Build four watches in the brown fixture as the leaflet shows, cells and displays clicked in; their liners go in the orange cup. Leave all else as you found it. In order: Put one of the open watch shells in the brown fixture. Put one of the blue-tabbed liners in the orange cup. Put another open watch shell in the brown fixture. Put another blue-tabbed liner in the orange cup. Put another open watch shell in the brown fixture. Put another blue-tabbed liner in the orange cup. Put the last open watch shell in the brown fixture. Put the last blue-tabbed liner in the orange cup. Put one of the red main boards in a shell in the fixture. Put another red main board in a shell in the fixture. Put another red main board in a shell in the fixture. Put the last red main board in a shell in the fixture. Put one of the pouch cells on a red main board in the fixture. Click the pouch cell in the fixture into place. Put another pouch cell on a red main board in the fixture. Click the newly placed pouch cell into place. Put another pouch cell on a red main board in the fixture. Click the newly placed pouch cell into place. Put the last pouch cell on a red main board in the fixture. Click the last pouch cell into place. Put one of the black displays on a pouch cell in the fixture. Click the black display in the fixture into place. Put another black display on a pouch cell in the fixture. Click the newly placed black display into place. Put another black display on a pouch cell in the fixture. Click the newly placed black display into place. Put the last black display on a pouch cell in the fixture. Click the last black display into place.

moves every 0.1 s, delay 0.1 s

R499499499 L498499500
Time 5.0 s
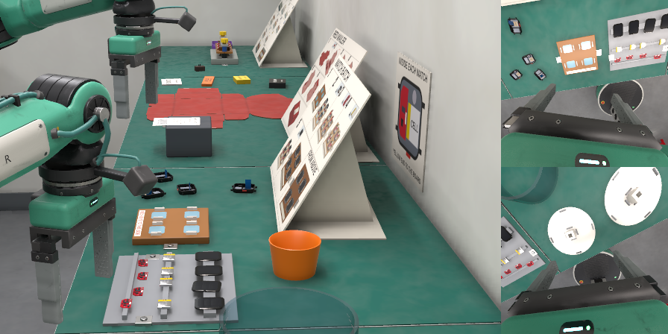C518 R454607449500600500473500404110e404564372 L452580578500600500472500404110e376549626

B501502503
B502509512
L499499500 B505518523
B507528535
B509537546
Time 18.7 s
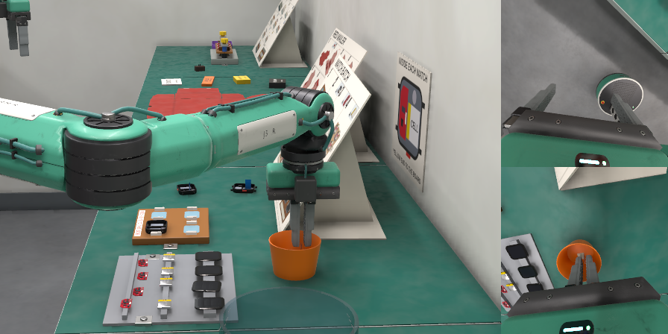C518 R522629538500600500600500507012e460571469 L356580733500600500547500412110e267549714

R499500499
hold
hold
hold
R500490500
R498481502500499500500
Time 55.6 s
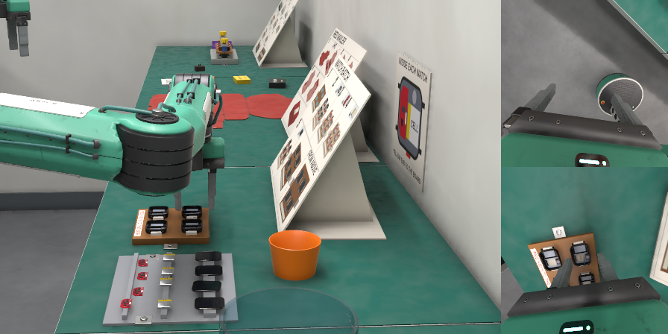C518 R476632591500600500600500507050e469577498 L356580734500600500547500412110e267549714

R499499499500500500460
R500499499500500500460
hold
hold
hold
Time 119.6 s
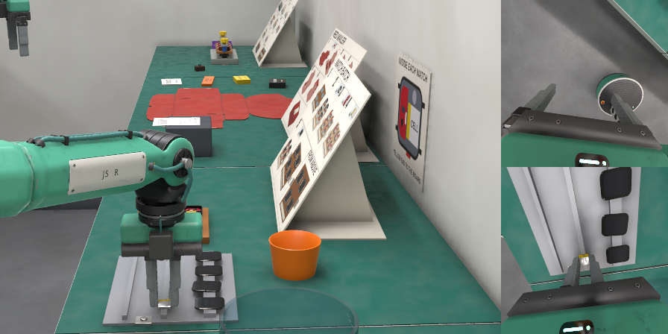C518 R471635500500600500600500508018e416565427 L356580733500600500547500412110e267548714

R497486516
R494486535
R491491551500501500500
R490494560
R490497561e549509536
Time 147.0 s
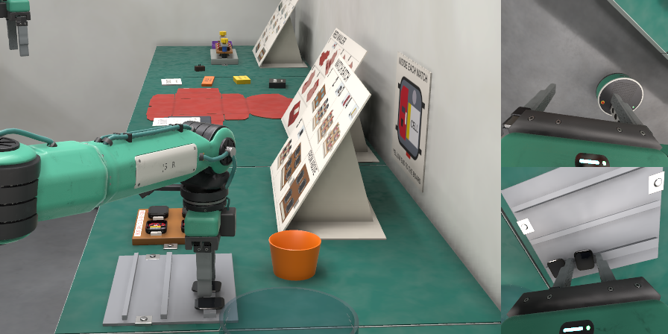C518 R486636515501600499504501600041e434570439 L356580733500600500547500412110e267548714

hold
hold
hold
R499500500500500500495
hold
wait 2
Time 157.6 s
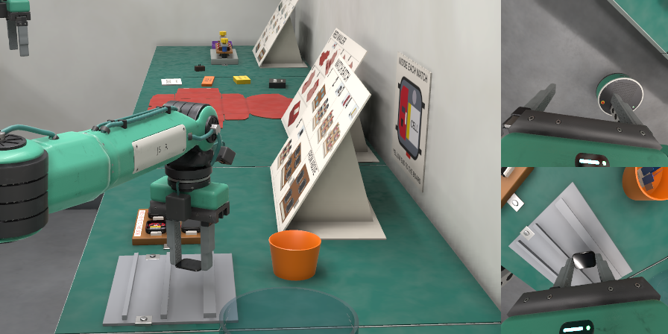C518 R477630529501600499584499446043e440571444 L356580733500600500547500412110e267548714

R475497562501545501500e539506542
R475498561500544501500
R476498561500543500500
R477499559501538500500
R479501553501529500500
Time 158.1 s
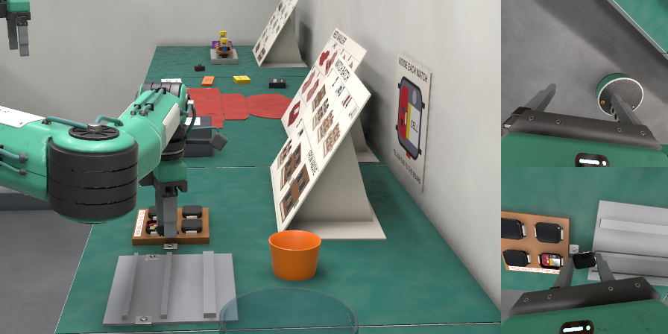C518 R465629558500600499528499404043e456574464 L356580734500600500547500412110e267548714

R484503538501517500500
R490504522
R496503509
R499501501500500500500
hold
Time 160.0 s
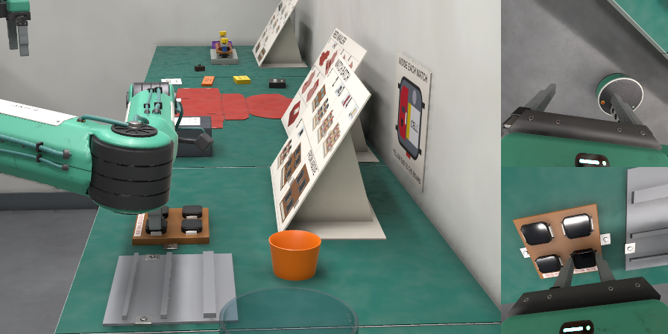C518 R460633573500600499508499400043e464577481 L355580734500600500547500412110e267548714

R500500499500500500509
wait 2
R499499499
R499496499
R499493499
hold
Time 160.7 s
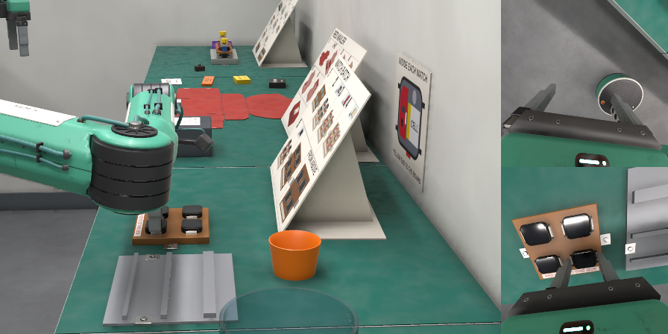C518 R460632573500600499508499400052e464577481 L356580734500600500547500412110e267548714

R500498499
hold
hold
R500499499501500500462
hold
hold
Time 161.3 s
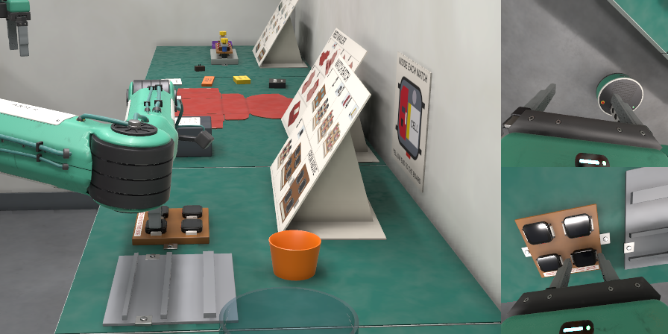C518 R460632573500600500508500400033e464577480 L356580734500600500547500412110e267548714

hold
R499500499
R500503499
R500507499
R500510499
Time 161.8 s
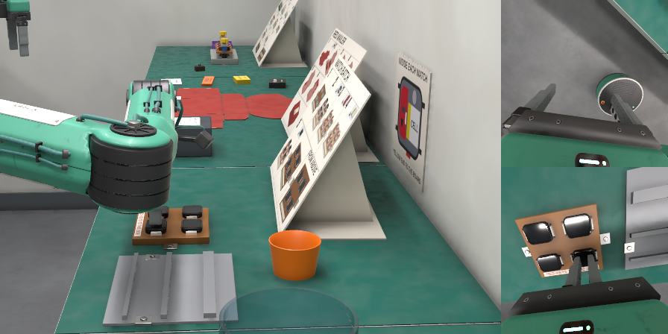C518 R460632573500600500508500400014e464577480 L355580734500600500547500412110e267548714

R499512499
R499513499
hold
R499513499
hold
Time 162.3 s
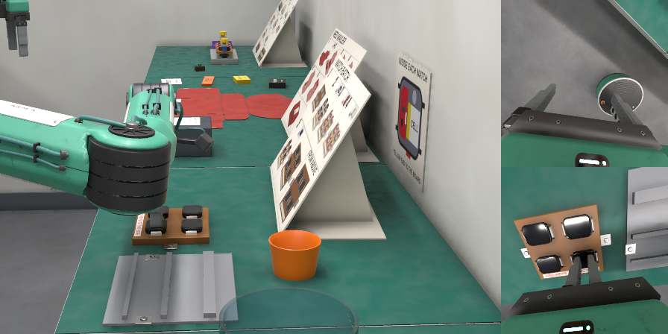C518 R460633573501600500508500400014e464578480 L355580734500600500547499412110e267548714

R499510499
R499501499
R499489498
R497474495
R493462490500500500540
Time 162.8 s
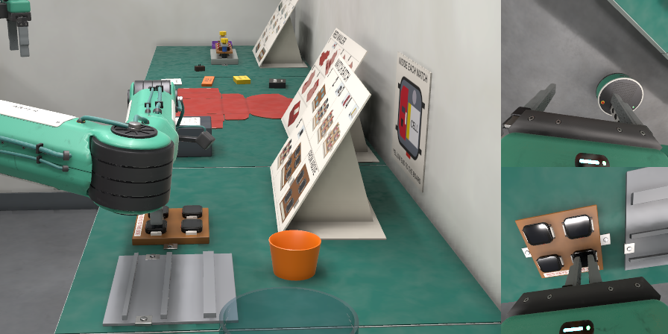C518 R460629573500600500508500400014e464576480 L356580734500600500547500412110e267548714

R485459479500500500540e494480483
R480462469500500500540
R478469464500500500540
R479477466500500500540
R484485474499500500532
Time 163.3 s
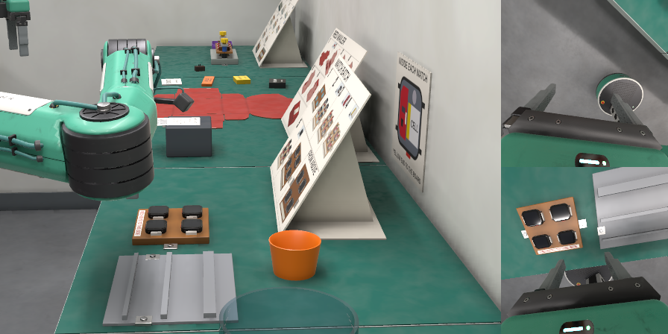C518 R452612560501600500508500400088e460569470 L355580733500600500547499412110e267548715

R489491483
R494496492
R498499497500500501500
hold
hold
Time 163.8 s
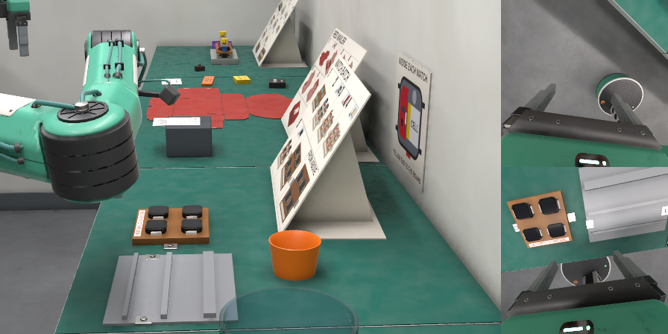C518 R448608554500600500508500400110e456567463 L356580734500600500547500412110e267548715

hold
hold
hold
hold
hold
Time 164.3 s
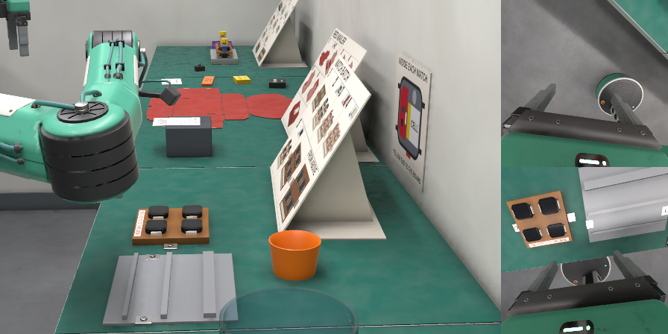C518 R448608554500600500508500400110e456567463 L356580734500600500547500412110e267548715

hold
hold
hold
hold
hold
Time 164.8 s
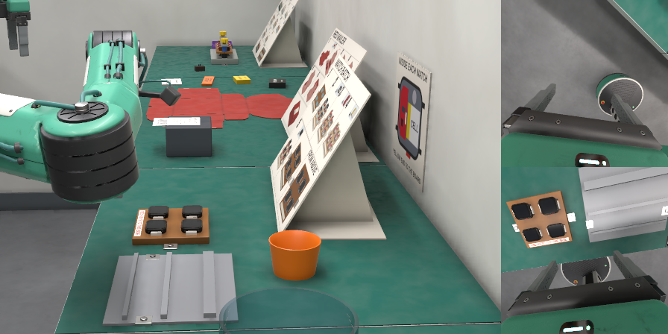C518 R448608554500600500508500400110e456567463 L356580734500600500547500412110e267548715

done
